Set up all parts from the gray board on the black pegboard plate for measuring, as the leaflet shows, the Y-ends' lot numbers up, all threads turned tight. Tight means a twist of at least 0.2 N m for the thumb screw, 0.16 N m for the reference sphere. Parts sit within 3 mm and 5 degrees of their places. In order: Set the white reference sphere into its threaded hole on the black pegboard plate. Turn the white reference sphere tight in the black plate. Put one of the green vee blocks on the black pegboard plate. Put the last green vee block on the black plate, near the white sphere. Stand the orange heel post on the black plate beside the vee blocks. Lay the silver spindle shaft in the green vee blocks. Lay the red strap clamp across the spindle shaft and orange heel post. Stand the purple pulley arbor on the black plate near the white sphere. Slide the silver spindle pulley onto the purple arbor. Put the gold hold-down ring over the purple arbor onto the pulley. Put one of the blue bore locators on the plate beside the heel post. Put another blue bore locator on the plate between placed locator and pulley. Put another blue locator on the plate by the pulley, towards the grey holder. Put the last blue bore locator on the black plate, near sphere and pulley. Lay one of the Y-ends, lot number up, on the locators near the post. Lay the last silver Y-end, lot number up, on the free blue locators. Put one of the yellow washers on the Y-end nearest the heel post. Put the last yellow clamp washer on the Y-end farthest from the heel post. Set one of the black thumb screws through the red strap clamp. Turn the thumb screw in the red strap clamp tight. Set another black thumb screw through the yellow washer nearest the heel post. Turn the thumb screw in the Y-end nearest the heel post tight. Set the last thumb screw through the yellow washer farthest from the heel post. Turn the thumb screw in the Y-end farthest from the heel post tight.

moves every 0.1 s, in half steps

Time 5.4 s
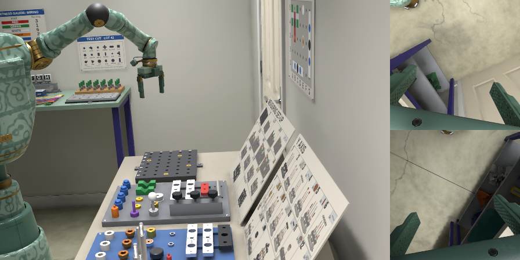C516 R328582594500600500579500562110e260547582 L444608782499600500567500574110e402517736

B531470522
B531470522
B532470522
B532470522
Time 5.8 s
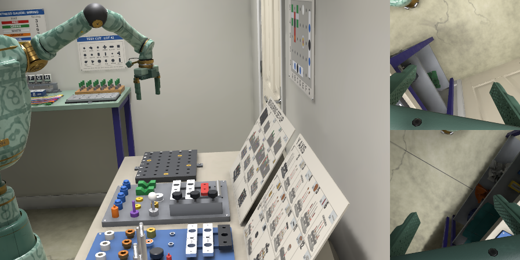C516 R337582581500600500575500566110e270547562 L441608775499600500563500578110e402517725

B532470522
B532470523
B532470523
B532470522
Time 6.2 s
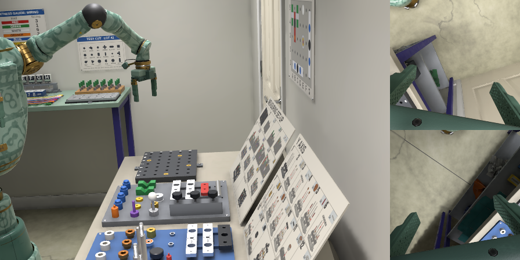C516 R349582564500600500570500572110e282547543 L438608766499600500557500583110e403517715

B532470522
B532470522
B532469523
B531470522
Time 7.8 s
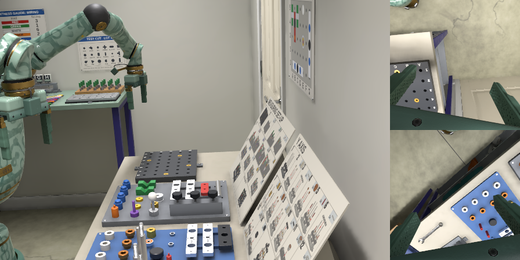C516 R397582515500600500550500587110e338547478 L434608733499600500534500594110e413517675

B525476518
B525476518
B524477517
B523478516
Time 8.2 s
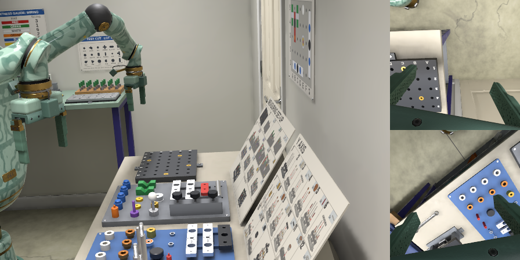C516 R409582507500600500545500589110e352547467 L434608726499600500529500596110e416517667

B522479515
B521480515
B520480515
B520481514
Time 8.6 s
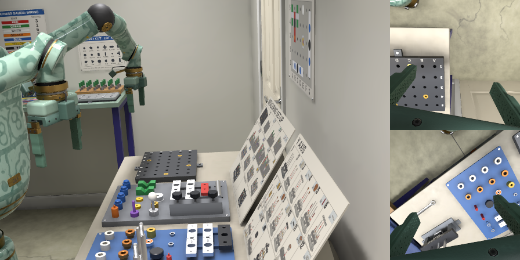C516 R419582500500600500541500591110e364547457 L434608720499600500525500597110e419517660

B519482513
B518483512
B516484512
B515485511
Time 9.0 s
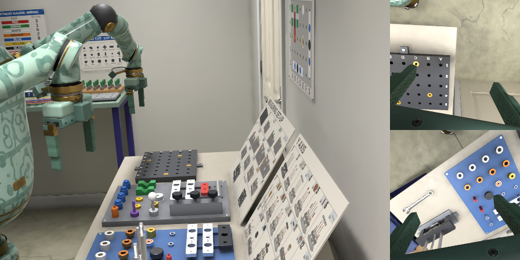C516 R428582494500600500538500593110e374547450 L435608715499600500521500598110e421517654

B514486510
B514487510
B513488509
B511489508
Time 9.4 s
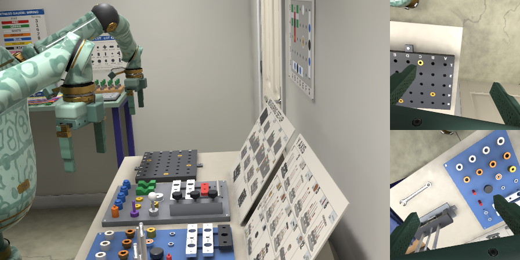C516 R434582491500600500535500594110e383547445 L435608712499600500519500598110e424517650

B510490507
B509492507
B508493506
B507493505
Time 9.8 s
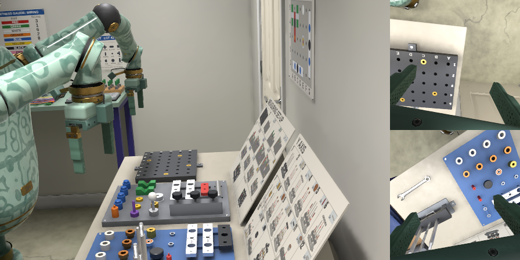C516 R440582488500600500533500594110e388547441 L436608709499600500516500599110e425517648

B506494504
B504496503
B503497502
hold
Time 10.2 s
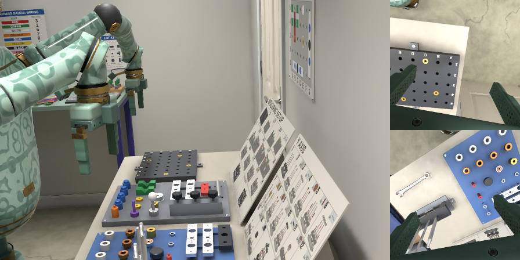C516 R442582487500600500532500595110e391547439 L436608708499600500515500599110e426517646

B501499501
hold
hold
hold
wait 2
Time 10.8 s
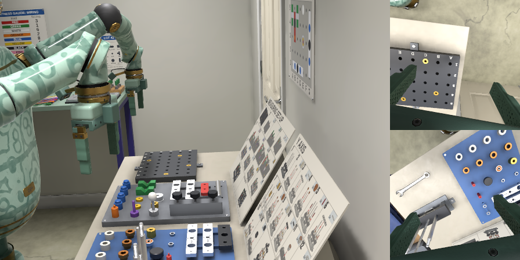C516 R442582487500600500532500595110e392547439 L436608708499600500515500599110e426517646

L496498500502502501500
L493498500501504503500
L488498500501506505500
L486498501502508508500e497494498
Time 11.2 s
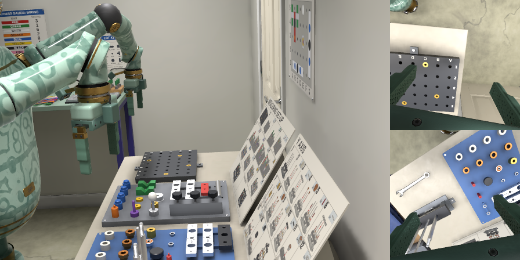C516 R442582487500600500532500595110e392547439 L435608708497600500518500598110e426517646

L483496501504510509500e495490497
L478494501504512512500e496490495
L476492502506516513500e498490492
L473492502505518515500e498490492
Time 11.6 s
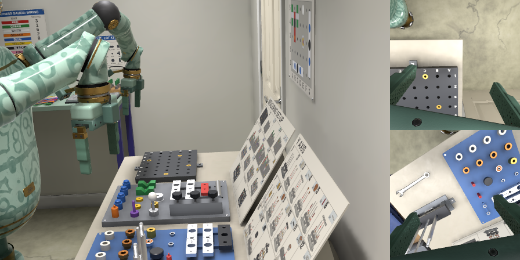C516 R442582487500600500532500595110e392547439 L431607708490599505527498596110e426514645

L469490505506520518500e496488491
L468488506508524519500e496488491
L470484507509526520500e496486488
L469480509508528521500e493484489
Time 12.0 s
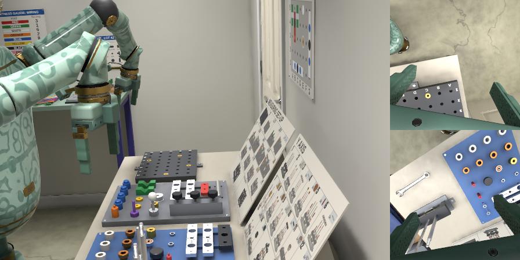C516 R442582487500600500532500595110e392547439 L423604710477596514546498589110e425512643

L468478514508532521500e493484489
L470476515509536524500e494484487
L474474517509540524500e493482484
L477470519509542524500e490480485
